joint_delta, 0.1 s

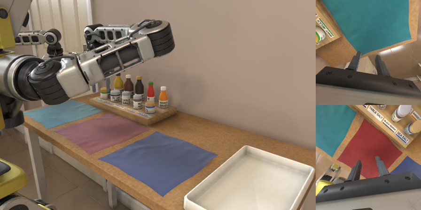R joints 117 43 -96 126 -73 83 45, 343 -111 164, 12 9 -99, 61 -80 0, 42. L joints 109 51 -98 111 93 -94 -80, 433 229 138, 13 11 -98, -65 76 0, 42. Torso joints 333. Base. Camera -367 -769 426, 82 47 -33, 50 -87 0

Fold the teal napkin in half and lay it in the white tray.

R474408510446503491457500 L494527501495517491545500 B500500500
